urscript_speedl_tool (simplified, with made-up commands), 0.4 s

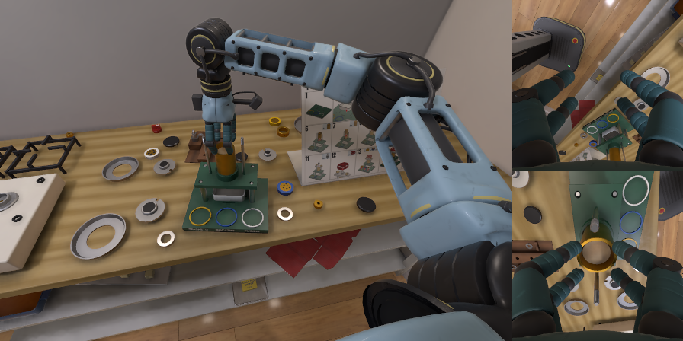R -79 348 429, -1 100 0, -3 0 -100, 32, tips 19 -25 130, 19 24 130, -19 24 130, -19 -25 130. L -331 243 24, 0 100 0, -74 0 67, 49, tips 19 33 131, 19 -33 131, -19 -33 131, -19 33 131. Base. Head -29 46. Camera 562, 0 72 70, 100 0 0

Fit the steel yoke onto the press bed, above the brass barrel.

right: speedl(in_tool([0.000, 0.000, -0.029, 0.00, 0.00, 0.00]), a=5)
right: rq_move(165)
right: set_thumb([0.000, 0.000, 0.000])
right: set_index([0.000, 0.001, 0.003])
right: set_middle([0.000, 0.000, 0.000])
right: set_ring([0.000, 0.000, 0.000])
left: speedl(in_tool([0.000, 0.000, 0.000, 0.00, 0.00, 0.00]), a=5)
left: rq_move(141)
left: set_thumb([0.000, 0.000, 0.000])
left: set_index([0.000, 0.000, 0.000])
left: set_middle([0.000, 0.000, 0.000])
left: set_ring([0.000, 0.000, 0.000])
set_base([0.000, 0.000, 0.000])
set_head([0.00, 0.00])
